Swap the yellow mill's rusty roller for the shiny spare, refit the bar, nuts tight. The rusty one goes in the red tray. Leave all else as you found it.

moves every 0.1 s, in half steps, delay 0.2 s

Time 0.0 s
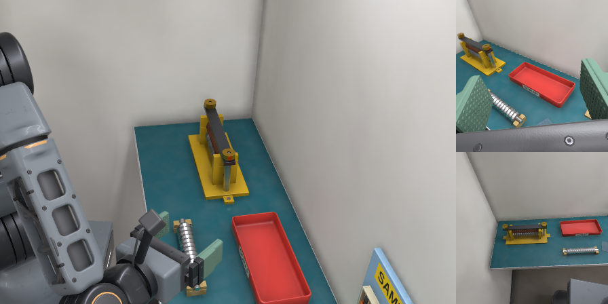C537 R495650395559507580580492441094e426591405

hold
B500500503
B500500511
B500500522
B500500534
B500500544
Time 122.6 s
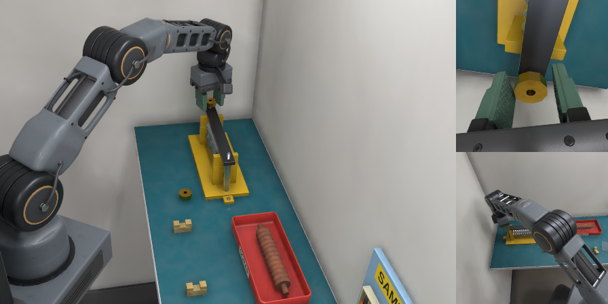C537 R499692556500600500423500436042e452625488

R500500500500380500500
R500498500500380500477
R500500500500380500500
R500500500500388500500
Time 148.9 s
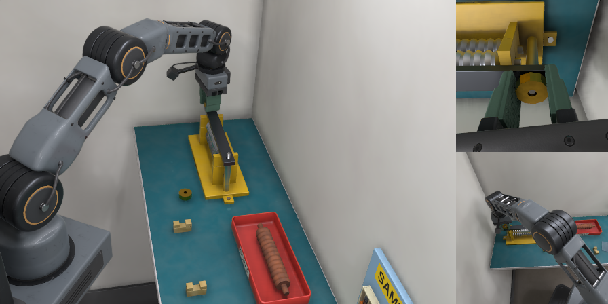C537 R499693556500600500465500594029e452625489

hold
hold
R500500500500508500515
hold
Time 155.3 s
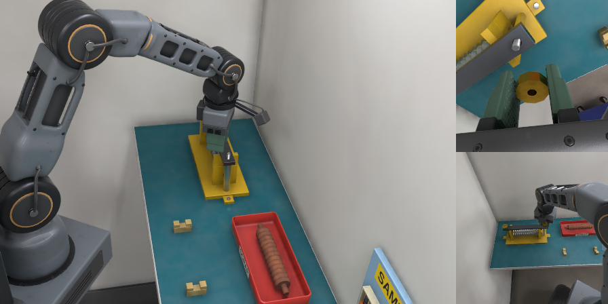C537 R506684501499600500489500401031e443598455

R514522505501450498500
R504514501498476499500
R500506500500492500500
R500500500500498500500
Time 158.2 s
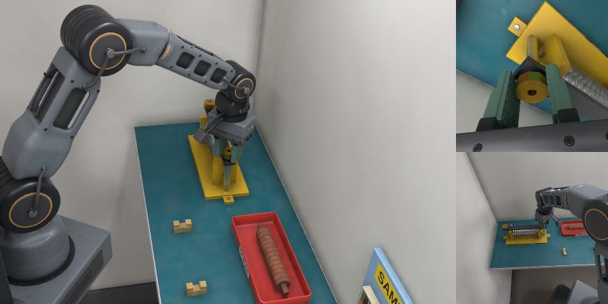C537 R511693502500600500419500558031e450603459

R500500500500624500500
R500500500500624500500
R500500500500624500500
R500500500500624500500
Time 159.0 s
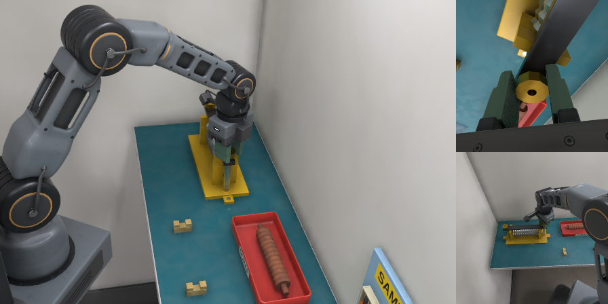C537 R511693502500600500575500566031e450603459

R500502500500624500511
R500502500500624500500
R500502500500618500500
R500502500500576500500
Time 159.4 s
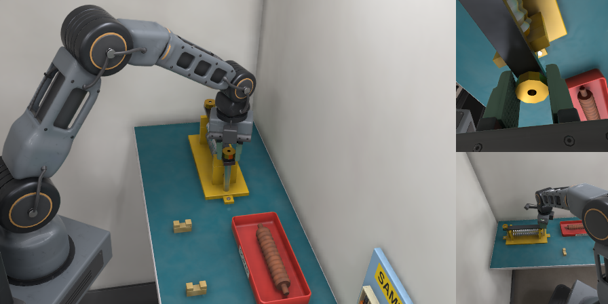C537 R511693502500600500599500483031e450603460

R500502500500522500500
R498500499500456500500
R498498499500404500500
R500498500500380500500
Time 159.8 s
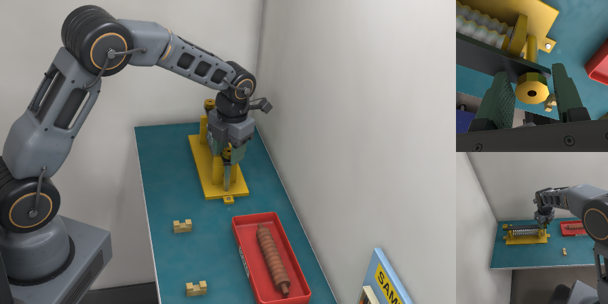C537 R511693502500600500576500434042e451603460

R500500500500376500500
R500500500500374500500
R500500500500376500500
R500500500500376500500
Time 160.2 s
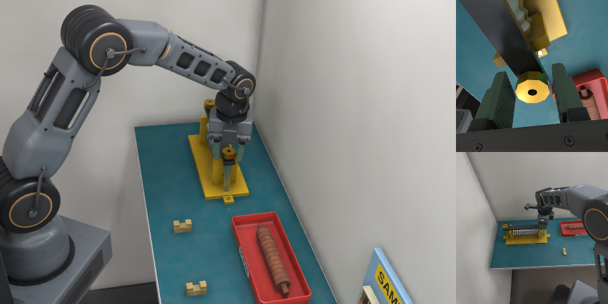C537 R511693502500600500600500505042e450603459

R500500500500376500500
R500500500500376500500
R500500500500376500500
R500500500500374500500
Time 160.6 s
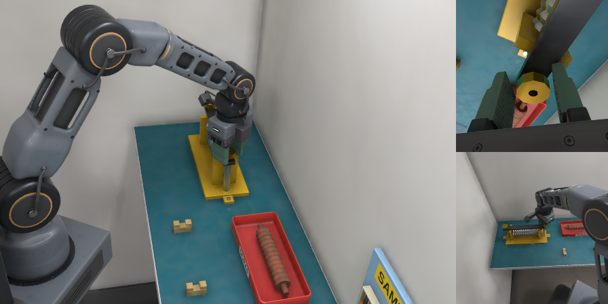C537 R511693502500600500558500582042e450603459

R500500500500376500500
R500500500500376500500
R500500500500376500500
R500500500500376500500
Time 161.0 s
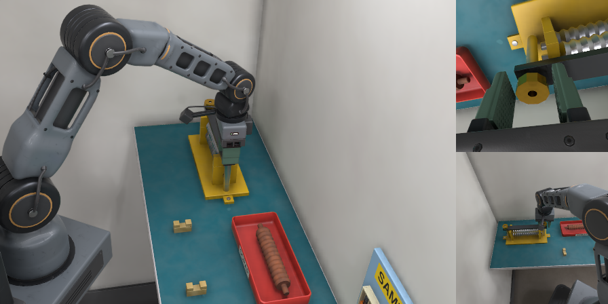C537 R511693502500600500472500596042e450603459

R500500500500376500500
R500500500498374499500
R500500500498376499500
R500500500500376500500
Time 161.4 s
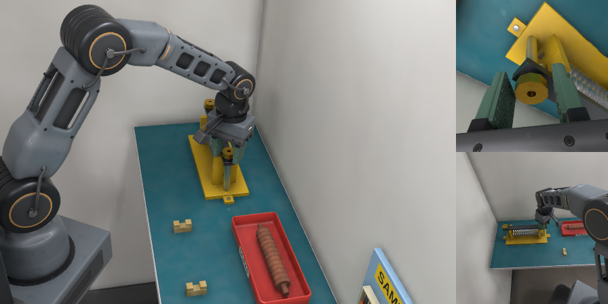C537 R511693502500600501408500538042e450603459

R500500500500376500500
R500500500500376500500
R500500500500376500500
R500500500500376500500
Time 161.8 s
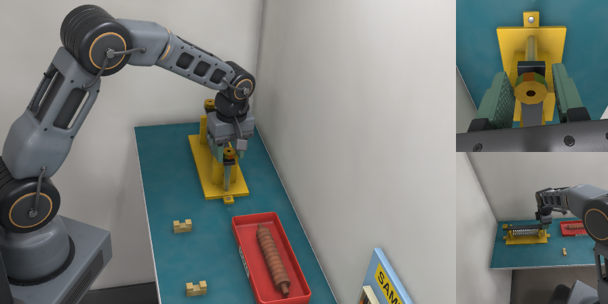C537 R511693502500600500413500451042e450603459

R500500500500376500477
R500498500498376499500
R500500500498384499500
R500500500500426500500
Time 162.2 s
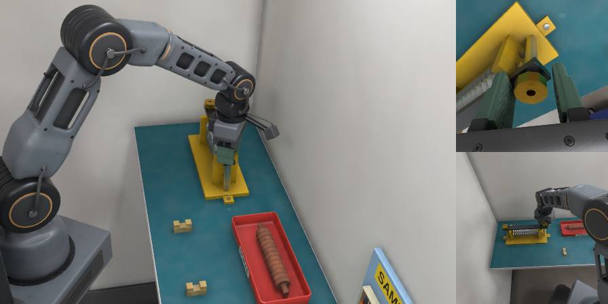C537 R511693502500600500483500401042e450603459

hold
R500500500500496500500
hold
hold
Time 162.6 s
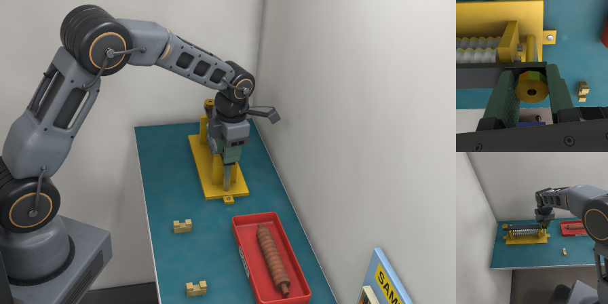C537 R511693502500600500537500407030e450603459

hold
R500500500500550500500
R500500500500600500500
R500500500500622500500
R500500500500622500500
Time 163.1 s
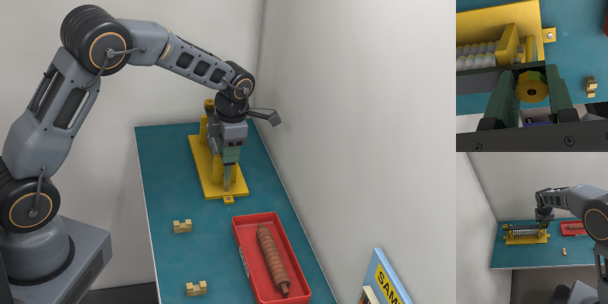C537 R511693502500600500515500401030e450603459

R501500498500624500500
R501500498501624498500
R500500497501626498500
R500500497501624498500
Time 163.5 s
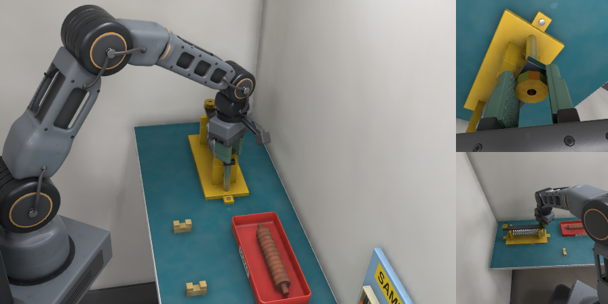C537 R511693502500600500433500426030e450603460

R500500497501624498500
R500500497501624498500
R500500497500624500500
R498500496500624500500
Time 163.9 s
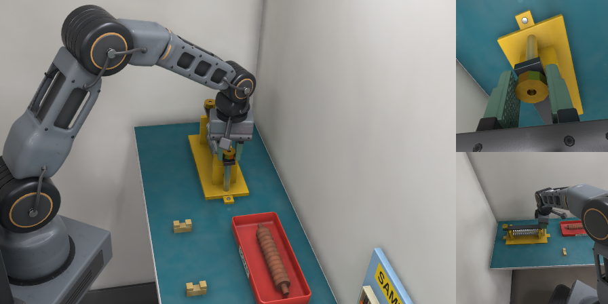C537 R511693502500600500400500506030e450603460

R497500498500624500500
R497500498500624500500
R497500498500626500500
R497500498500626500500
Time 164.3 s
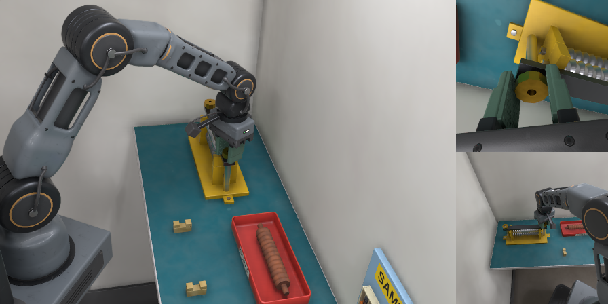C537 R511693502500600500443500582030e450603460

R497500498500624500500
R497500498500624500500
R496500499500624500500
R496500499500624500500
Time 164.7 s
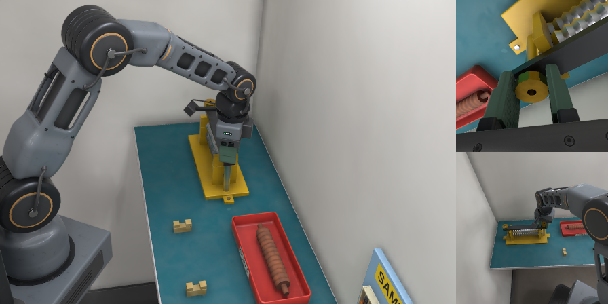C537 R511693502500600500529500596030e450603459

R497500500500624500500
R497500500500624500500
R497500500500624500500
R497500500500624500512
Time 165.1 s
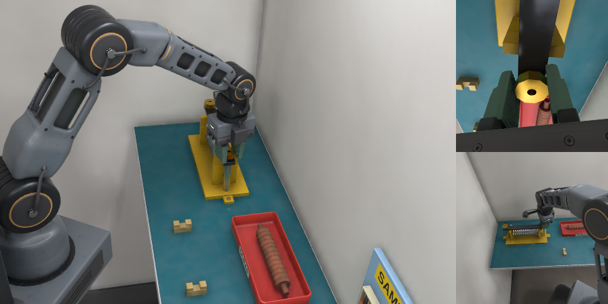C537 R511693502500600500593500537030e450603459

R499500502500624500500
R499500502500616500500
R499500502500574500500
R500500500500520500500
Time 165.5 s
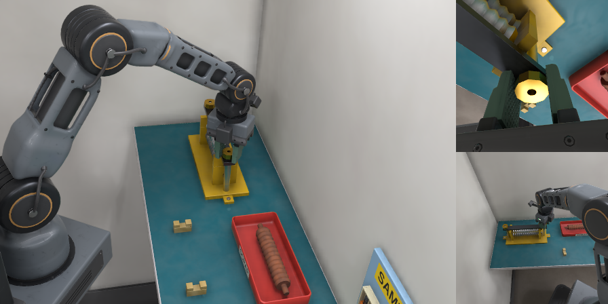C537 R511693502500600500588500452030e450603460

R500500500500456500500
R500500500500406500500
R500500500500380500500
R500500500500376500500
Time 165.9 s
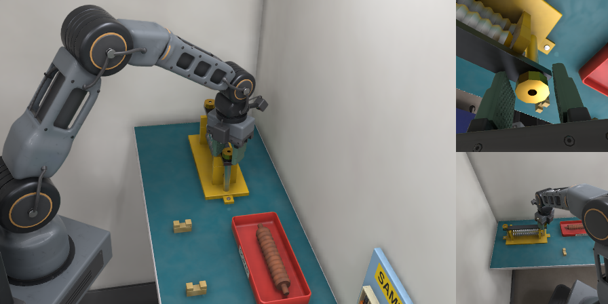C537 R511693502500600500588500452042e450603460

R500498500500376500500
R500498500500376500500
R500500500500376500500
R500502500500376500500
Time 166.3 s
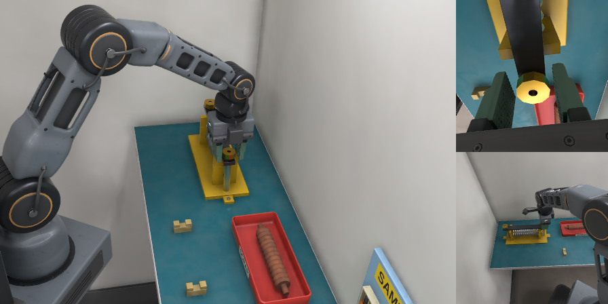C537 R511693502500600500592500538042e450603460

R500500500500374500500
R500500500500376500500
R500500500500376500500
R500500500500376500500
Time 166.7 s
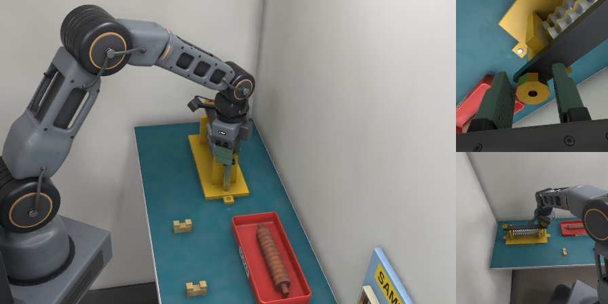C537 R511693502500600500528500596042e450603459

R500500500500376500500
R500500500498376499500
R500500500498376499500
R500500500500376500500
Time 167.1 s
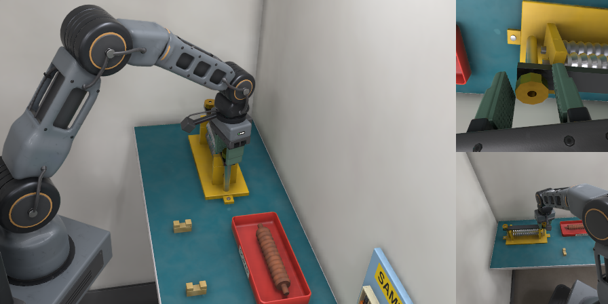C537 R511693502500600501442500582042e450603459

R500500500499374502500
R500500500500376500500
R500500500500376500500
R500498500500376500500
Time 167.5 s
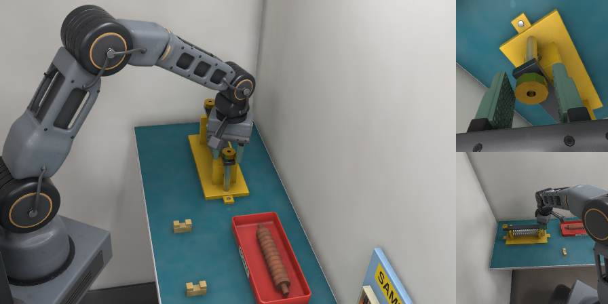C537 R511693502500600500400500506042e450603459

R500500500498376499500
R500500500500376500500
R500500500500376500500
R500500500500376500477
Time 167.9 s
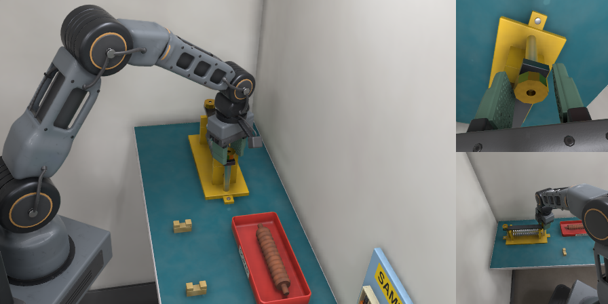C537 R511693502500600500433500426042e450603460

R500500500500376500500
R500500500500382500500
R500500500500424500500
R500500500500470500500
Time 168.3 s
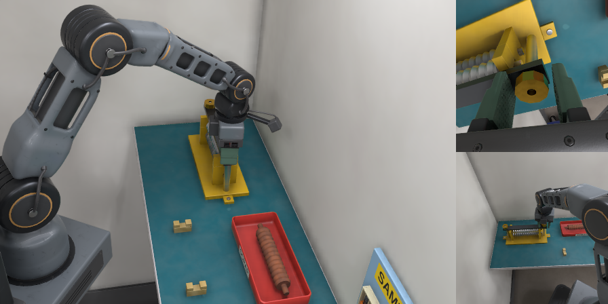C537 R511693502500600500516500401037e450603460

hold
hold
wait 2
R500500500500550500500
R500500500500600500500
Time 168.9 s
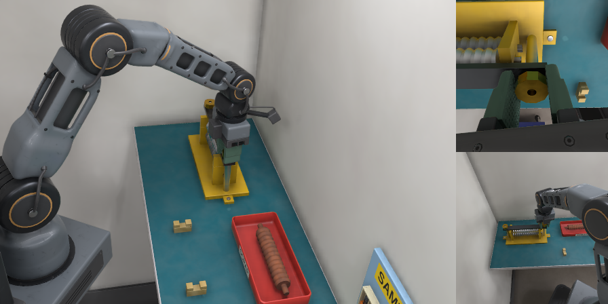C537 R511693502500600500538500408030e450603460

R500500500500624500500
R500500500500624500500
R500500500500624500500
R498500499500624500500
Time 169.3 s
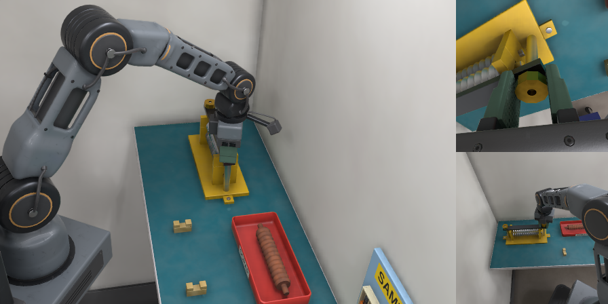C537 R511693502500600500482500402030e450603460

R500500497500624500500
R500500497500624500500
R500500497500626500500
R498500499500624500500
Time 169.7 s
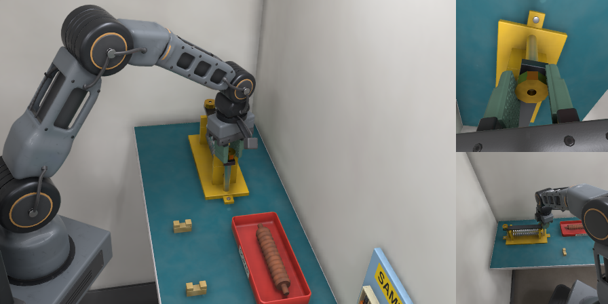C537 R511693502500600500412500452030e450603460

R498500499500624500500
R498500499500624500500
R497500498500626500500
R497500498500624500500
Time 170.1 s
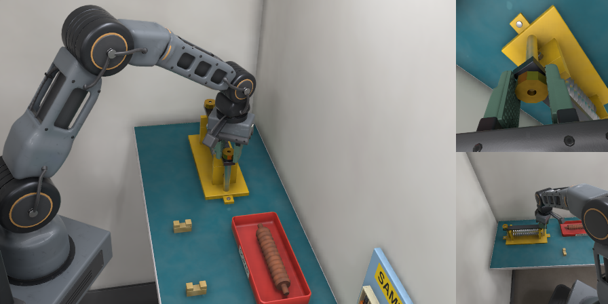C537 R511693502500600500408500539030e451603460

R497500498500624500500
R497500498500624500500
R497500498500624500500
R497500498500624500500
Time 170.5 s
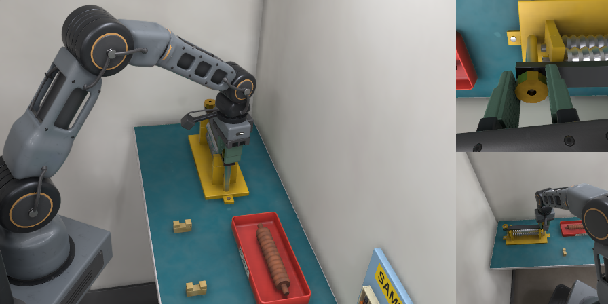C537 R511693502500600500473500596030e451603460

R496500499500624500500
R497500500500624500500
R497500500500624500500
R497500500500626500500
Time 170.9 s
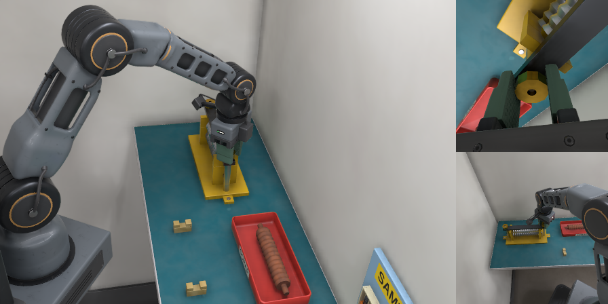C537 R511693502500600500558500581030e451603460

R497500500500624500500
R497500500500624500512
R497500500500624500500
R499500502500616500500
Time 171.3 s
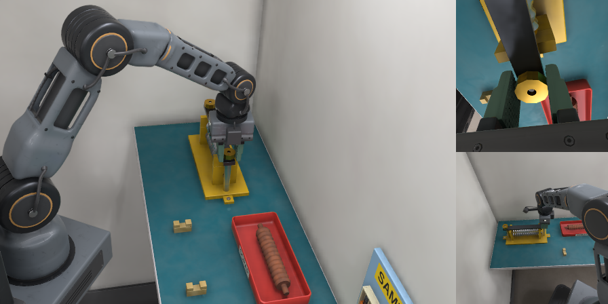C537 R511693502500600500600500505030e451603460

R500500500500574500500
R500500500500520500500
R500500500500456500500
R500500500500406500500
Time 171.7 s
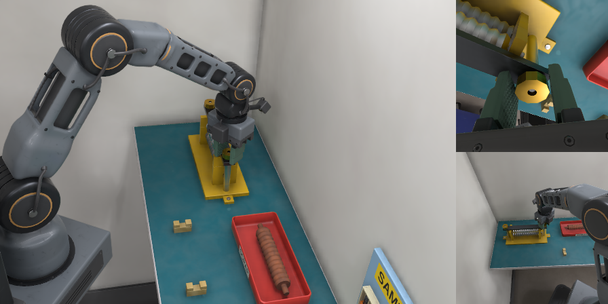C537 R511693502500600500576500435040e451603460

R500500500500380500500
R500500500500376500500
R500500500500374500500
R500498500500376500500
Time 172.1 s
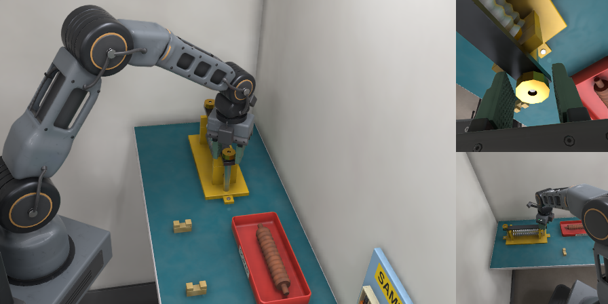C537 R511693502500600500599500483042e451603460

R500498500500376500500
R500500500500376500500
R500502500500374500500
R500500500500376500500
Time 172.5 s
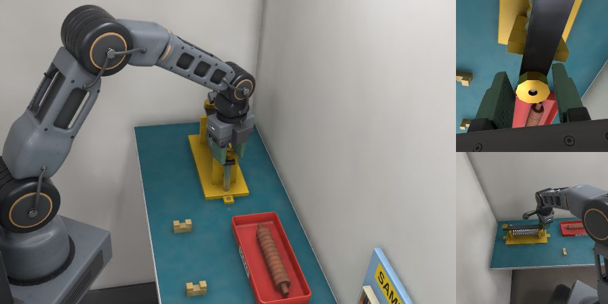C537 R511693502500600500575500566042e450603460

R500500500500376500500
R500500500500376500500
R500500500500376500500
R500500500500376500500
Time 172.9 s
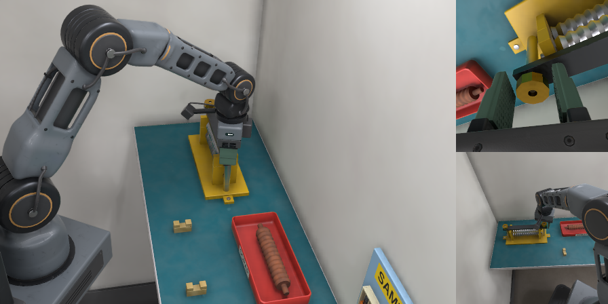C537 R511693502500600500494500600042e450603459

R500500500498376499500
R500500500498376499500
R500500500500376500500
R500500500500376500500
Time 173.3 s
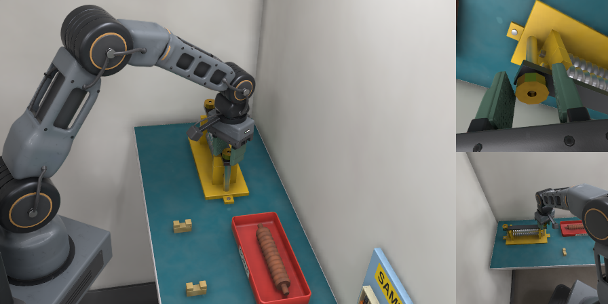C537 R511693502500600500419500558042e450603459

R500500500500376500500
R500500500500376500500
R500500500500374500500
R500500500498376499500
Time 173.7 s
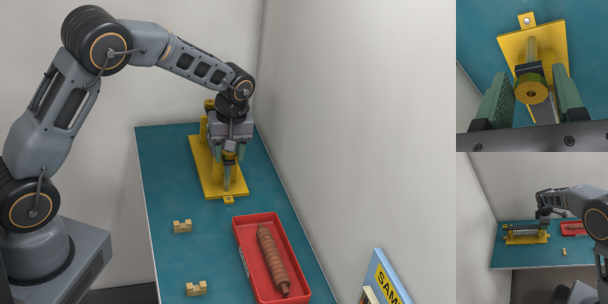C537 R511693502500600500404500473042e450603459

R500500500498376499500
R500498500500374500477
R500498500500376500500
R500500500500384500500
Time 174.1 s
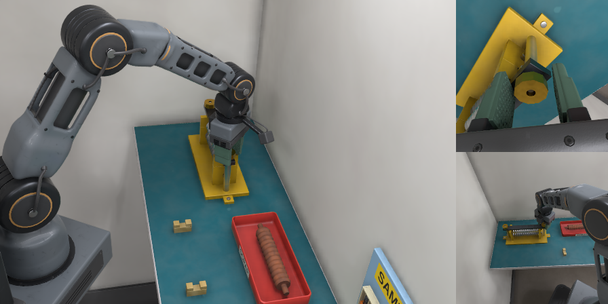C537 R511694502500600500462500408042e450603460

R500500500500426500500
R500500500500472500500
hold
hold
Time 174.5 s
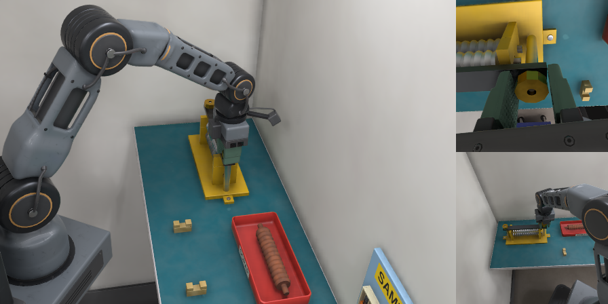C537 R511693502500600500536500407029e450603460

hold
hold
R500500500500550500500
R500500500500600500500
R500500500500622500500
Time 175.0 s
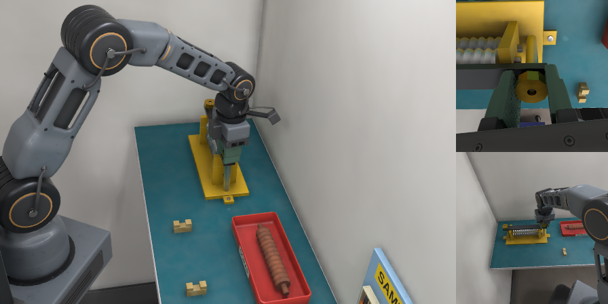C537 R511693502500600500535500406029e450603460

R500500500500624500500
R501500498500624500500
R501500498500624500500
R500500497500626500500
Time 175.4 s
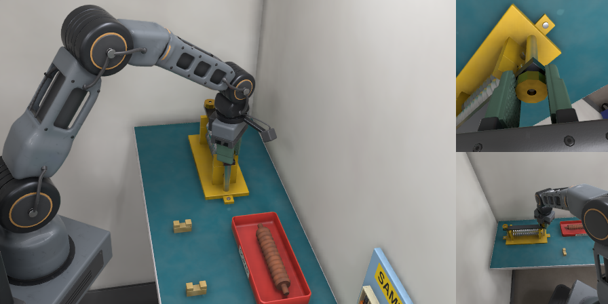C537 R511693502500600500451500413029e450603460

R500500497500624500500
R500500497500624500500
R500500497500624500500
R500500497500624500500
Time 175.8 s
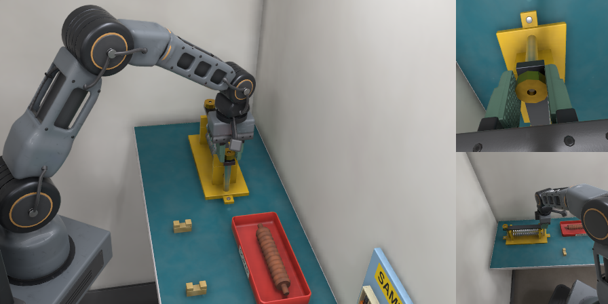C537 R511693502500600500401500484029e451603460

R497500498500624500500
R497500498500626500500
R497500498500624500500
R497500498500624500500
